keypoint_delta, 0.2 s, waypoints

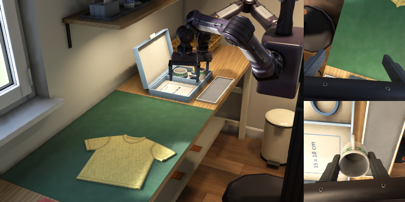R 261 833 1945, 0 100 0, 95 0 -30, 52. L 130 692 1542, 0 100 0, -98 0 19, 110. Base. Camera 954, -1 46 89, 100 2 0

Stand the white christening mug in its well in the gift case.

R491500578502499503494501505 L498500500502501497503500501 B500500500
